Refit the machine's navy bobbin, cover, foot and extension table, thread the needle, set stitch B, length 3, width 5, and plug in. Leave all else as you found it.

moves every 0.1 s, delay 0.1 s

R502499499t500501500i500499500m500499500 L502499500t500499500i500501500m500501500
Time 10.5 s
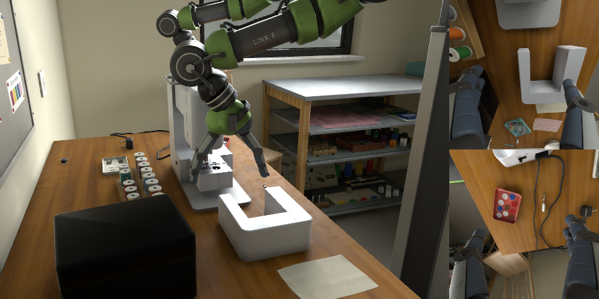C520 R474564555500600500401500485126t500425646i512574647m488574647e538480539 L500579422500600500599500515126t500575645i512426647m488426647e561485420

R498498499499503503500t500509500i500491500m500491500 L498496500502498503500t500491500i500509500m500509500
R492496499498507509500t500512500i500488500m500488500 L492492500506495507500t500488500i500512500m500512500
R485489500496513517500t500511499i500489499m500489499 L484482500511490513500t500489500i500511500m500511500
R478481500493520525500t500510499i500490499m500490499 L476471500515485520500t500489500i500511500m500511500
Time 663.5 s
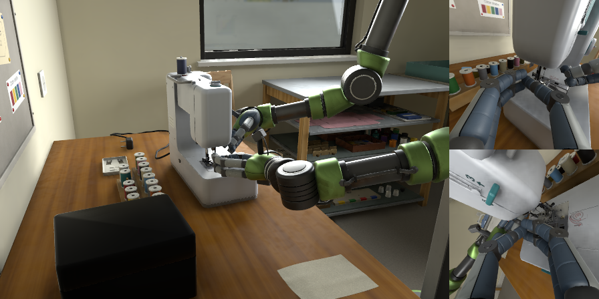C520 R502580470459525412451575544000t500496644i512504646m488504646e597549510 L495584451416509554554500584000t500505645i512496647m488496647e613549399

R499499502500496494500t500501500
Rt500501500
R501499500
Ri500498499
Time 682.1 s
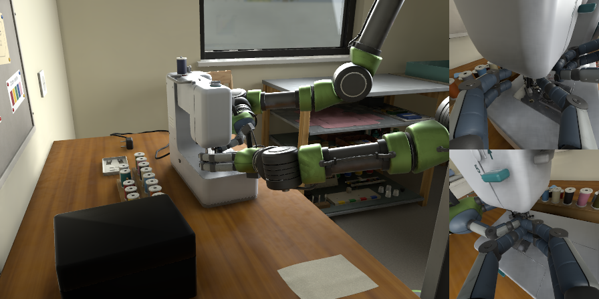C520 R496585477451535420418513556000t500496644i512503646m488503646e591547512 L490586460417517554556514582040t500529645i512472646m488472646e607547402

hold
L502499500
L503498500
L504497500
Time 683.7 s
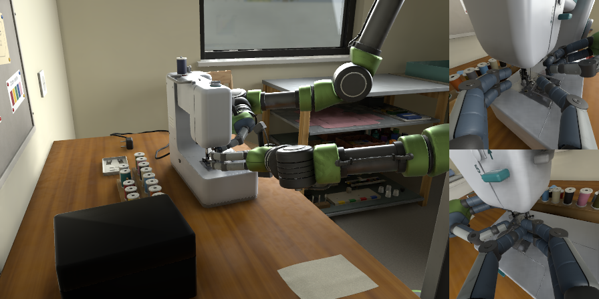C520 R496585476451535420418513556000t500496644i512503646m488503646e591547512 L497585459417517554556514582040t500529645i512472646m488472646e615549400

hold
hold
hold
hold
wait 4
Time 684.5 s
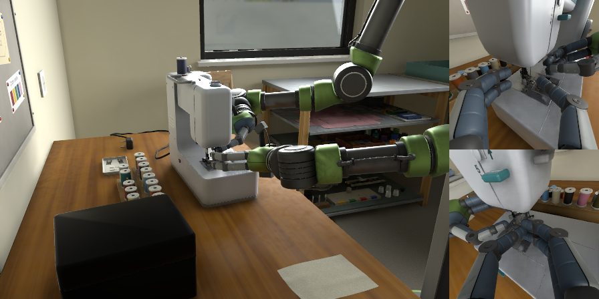C520 R496585476451535420418513556000t500496644i512503646m488503646e591547512 L497585458417517554556514582040t500529645i512472646m488472646e616549400

hold
hold
hold
L501499499500501500500
R501499500501500501500
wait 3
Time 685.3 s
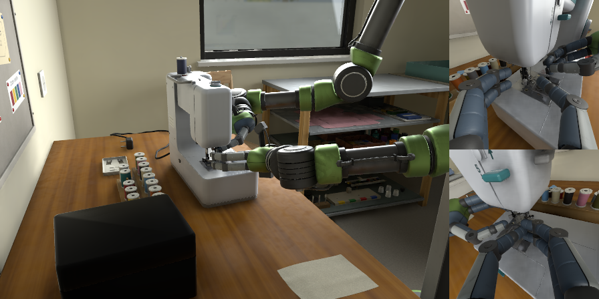C520 R496585477451536420418512556000t500496644i512503646m488503646e591547512 L497585458418517554557514581040t500529645i512472646m488472646e615549400

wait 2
R501500499499500500500
L501500500
R501499499499500499500
R501499500
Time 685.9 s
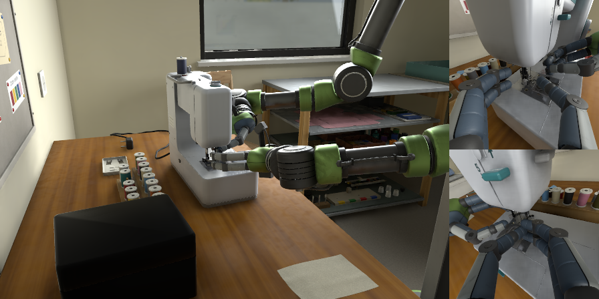C520 R496585476451535420418512556000t500496644i512503646m488503646e591547512 L497585458418517554557514581040t500529645i512472646m488472646e615549400

L501499500
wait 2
L501499500501499501500
R501499499500500501500
hold
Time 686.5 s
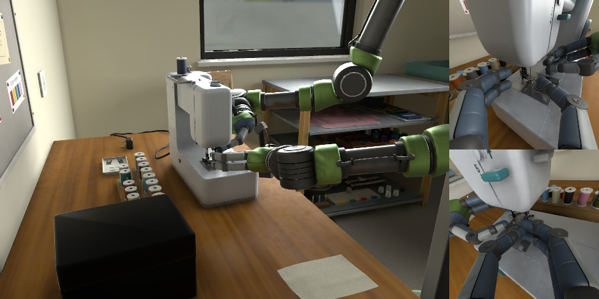C520 R496585477451535420418513556000t500496644i512503646m488503646e591547512 L497585458418517554557514581040t500529645i512472646m488472646e615549400

L501499499500499500500
hold
hold
hold
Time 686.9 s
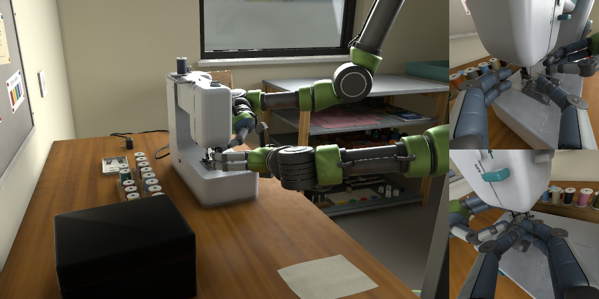C520 R496585476451535420418513556000t500496644i512503646m488503646e591547512 L497585458417517554556513582040t500529645i512472646m488472646e616549400

R501499500
hold
R501499500500500499500
hold
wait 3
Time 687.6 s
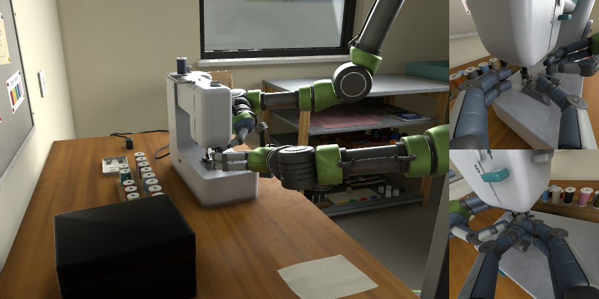C520 R496585477452535420418514556000t500496644i512503646m488503646e591547512 L497585458417517553556513582040t500529645i512472646m488472646e616549400

R501498499498501497500 L502499500t500499500m500501500
R502498498496501493500 L503500500500499499500t500496499i500503500m500503500
R503497498494502490500 L504500500499498499500t500495500i500504500m500505500
R503497498493502489500 L505500500499497499500i500504500
R504497498493502489500 L505500500499497499500t500496500i500504500m500504500
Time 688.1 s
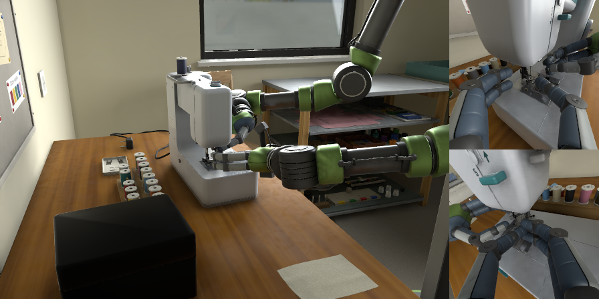C520 R496584476453535419420520556000t500496644i512503646m488503646e590547512 L498585458417517553555513583035t500526645i512474646m488474646e617550400

R504496497493502489500 L505500500500497499500t500496500i500504500m500504500
R504496497492502488500 L504500500500498498500t500496500i500504500m500504500
R504496496491502486500 L505501500500498498500t500496500i500504500m500504500
R505496496490502485500 L504500500500497499500t500496500i500504500m500504500
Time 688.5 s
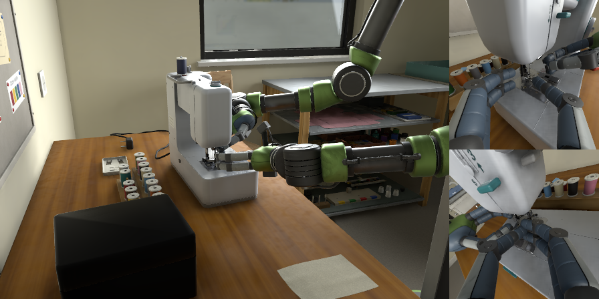C520 R497584475455535418424534556000t500496644i512503646m488503646e590547512 L499585458415519550553513584026t500521645i512478646m488479646e619550400

R505496496490502485500 L505500500500497499500t500496500i500504500m500504500
R505496496490502485500 L505500500500497499500t500496500i500504500m500504500
R506496496490502485500 L505500500499497499500t500496500i500504500m500504500
R506496495491502485500 L504500500t500496500i500504500m500504500
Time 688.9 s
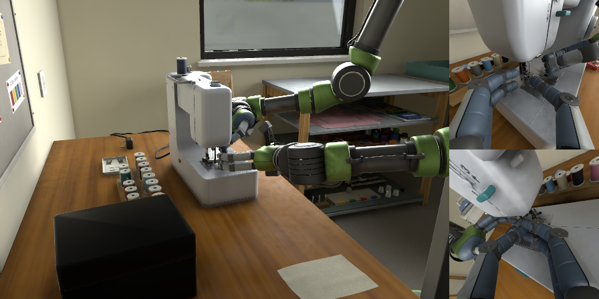C520 R498583474459533415432551553000t500496644i512503646m488503646e590547512 L500586458414520547550512586016t500517645i512483646m488484646e621550400

R506496494491502486500 L504500500499498499500t500496500i500504500m500504500
R505496494492502486500 L504501500500497499500t500496500i500504500m500504500
R505496494492501486500 L504501500500497499500t500496500i500504500m500504500
R505496494492501486500 L504500500500498499500t500496500i500504500m500505500
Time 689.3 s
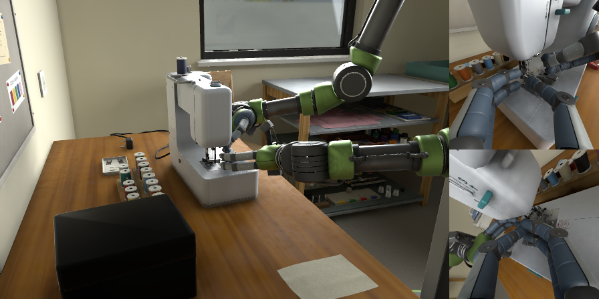C520 R500582473461531413441565549000t500496644i512503646m488503646e591547512 L501586458414522545549513586008t500512645i512487646m488488646e623551400

R505497494492501487500 Lt500496500i500504500m500505500
R504498496 Lt500496500i500504500m500505500
R503499498497501495500 Li500504500
R502499499 Lt500501500i500499500m500501500
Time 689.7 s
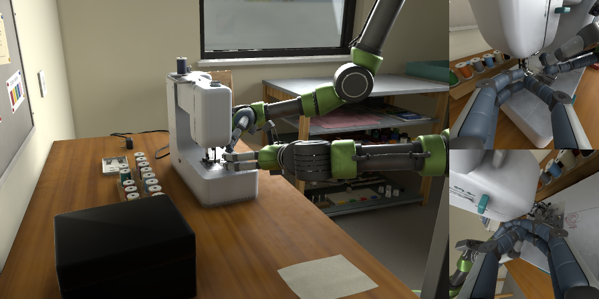C520 R501581471465528411453577543000t500496644i512503646m488503646e591547512 L502586458413523543547512588000t500507645i512492646m488494647e624551399

Lt500497499i500502499m500503499
Lt500493497i500505498m500505498
Lt500491496i500506498m500507497
Lt500496498i500503499m500504498
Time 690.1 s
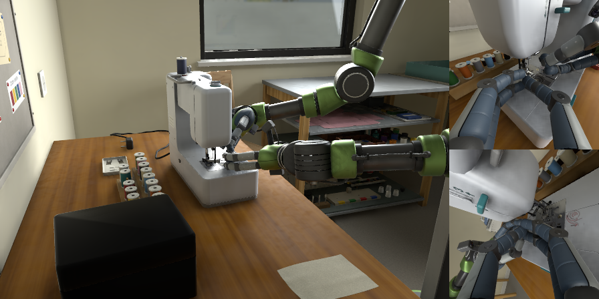C520 R501581471465528411455579542000t500496644i512503646m488503646e592548511 L502586458413523543547512588000t500505645i512494646m488496646e624551399

Lt500499500i500500501m500501499
Li500500501
Li500501500
Lm500502499
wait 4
L500500502
L498501504501499500500
L497501505
L495500503500498500500
